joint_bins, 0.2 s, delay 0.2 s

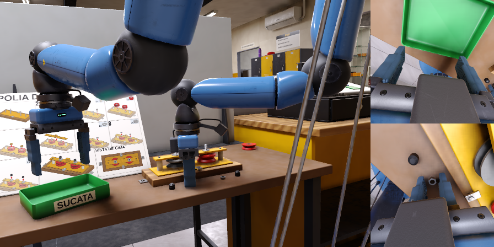R joints -28 2 90 0 -92 -16, 404 -45 15, 0 0 -100, 69 -72 0, 25. L joints 1 17 86 0 -103 -1, 537 222 102, 0 0 -100, 0 -100 0, 94. Torso joints 764. Base. Camera -65 460 245, 68 -72 -12, -73 -68 -5

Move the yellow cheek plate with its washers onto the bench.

128 127 139 128 118 128 69 128 128 128 128 128 128 255 128 128 128 128
